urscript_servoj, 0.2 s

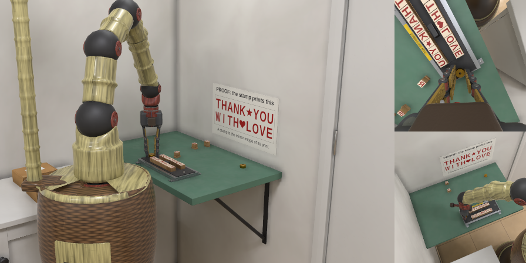R joints 9 19 36 90 0 35 158, 579 -81 41, 0 0 -100, -23 97 0, 24. Torso joints 257. Camera -1448 -416 723, 96 7 -28, 7 -100 1
servoj([0.1509, 0.3260, 0.6307, 1.5680, 0.0080, 0.6169, 2.7569])
rq_move(209)
set_torso([0.257])

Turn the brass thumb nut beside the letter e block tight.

servoj([0.1477, 0.3249, 0.6307, 1.5686, -0.0066, 0.6165, 2.8223])
rq_move(234)
